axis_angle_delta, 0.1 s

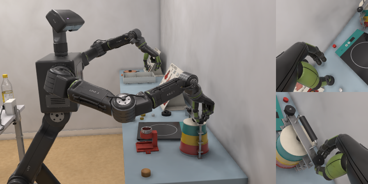R 654 -191 194, 0 -1 -100, 82 57 0, 23, tips 14 29 124, 24 67 126, 6 65 125, -10 40 65, -22 39 58. L 486 308 341, 0 1 -100, -94 34 0, 35, tips 15 -22 125, 24 -71 125, 6 -71 125, -10 -41 66, -21 -39 59. Base. Camera 311 -1429 664, 5 96 -26, 100 -6 -3

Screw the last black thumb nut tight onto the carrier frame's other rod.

right position: 0.0 0.0 0.0; rotation: 0.02 0.01 -1.00 24.5; gripper: 0.7; thumb: 0.3 1.9 -0.6; index: -0.2 -1.0 -0.3; middle: 0.0 -0.8 -0.3; ring: 0.0 0.0 -0.2; little: 0.1 0.0 -0.2
left position: 0.0 0.0 0.0; gripper: 3.4; thumb: 0.0 0.1 0.0; index: 0.0 0.1 0.0; ring: 0.0 0.0 0.0; little: 0.0 0.0 0.0
base: 0.0 0.0 0.0
